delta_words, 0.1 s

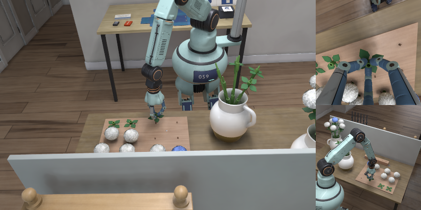R -62 866 1002, 0 100 0, 66 0 -75, 9, tips 0 -11 146, 11 6 145, -13 7 146. Base. Camera 930, -4 63 78, 100 6 0

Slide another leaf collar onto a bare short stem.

R right 17 up 26 near 11 tipaway 1 ccw 2 tipright 1 close 9t500516491i482491488m520489488 B500500500
